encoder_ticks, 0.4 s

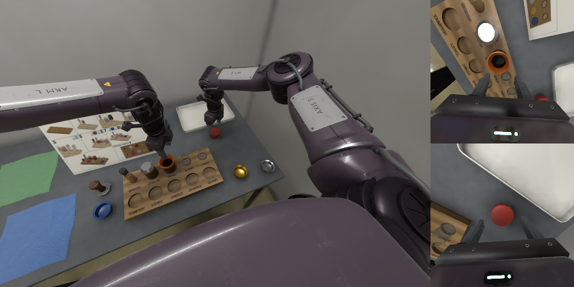R joints 95 19 -123 56 -65 21 92, 618 -210 82, 0 0 -100, 61 -79 0, 82. L joints 107 16 -113 92 -71 15 -128, 491 45 172, 1 0 -100, 92 -40 1, 54. Torso joints 777. Base. Camera 125 -28 658, 54 -21 -81, -36 -93 0
3123,2269,645,2687,1311,2284,3098,82,3271,2230,758,3096,1242,2224,591,54,777,0,0,2048

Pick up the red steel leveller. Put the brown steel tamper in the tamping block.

3108,2264,645,2676,1322,2278,3097,82,3290,2395,725,3169,1235,2204,560,57,777,0,0,2048
